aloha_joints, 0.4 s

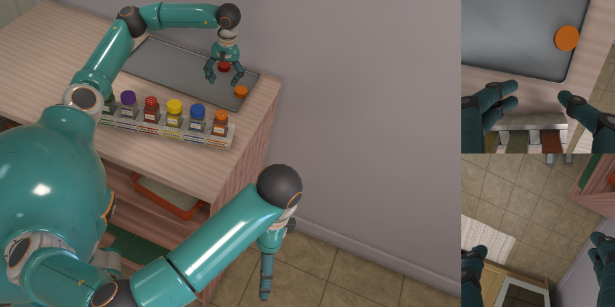R joints 158 72 -105 79 -56 105 128, 510 -252 1150, 0 0 -100, 0 100 0, 126, tips 0 -75 146, 12 74 147, -12 74 147. L joints 97 98 -54 90 -77 103 0, 485 461 994, 0 -1 -100, 95 -32 1, 50, tips 0 34 145, 12 -33 147, -12 -33 146. Torso joints 383. Base. Camera 361 -663 1947, 10 64 -76, 99 -6 8
[1.693, 1.714, -0.939, 1.567, -1.352, 1.798, 0.007, 0.40, 0.000, 0.034, 0.145, 0.012, -0.033, 0.147, -0.012, -0.033, 0.146, 2.763, 1.249, -1.835, 1.387, -0.972, 1.832, 2.241, 1.00, 0.000, -0.075, 0.146, 0.012, 0.074, 0.147, -0.012, 0.074, 0.147, 0.383, 0.000, 0.000, 0.000]

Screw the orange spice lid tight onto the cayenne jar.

[1.694, 1.567, -0.971, 1.272, -1.479, 1.780, 0.659, 0.40, 0.000, 0.034, 0.145, 0.012, -0.033, 0.147, -0.012, -0.034, 0.146, 2.762, 1.248, -1.835, 1.386, -0.972, 1.832, 2.240, 1.00, 0.000, -0.075, 0.146, 0.012, 0.074, 0.147, -0.012, 0.074, 0.147, 0.383, 0.000, 0.000, 0.000]
